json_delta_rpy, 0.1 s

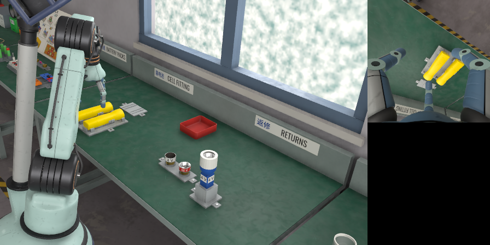R 209 434 191, 0 0 -100, -23 97 0, 103, tips 0 -60 147, 51 30 147, -52 30 147. Base. Camera -163 -933 866, 43 76 -49, 88 -48 4

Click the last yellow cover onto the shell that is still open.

{"done": true}
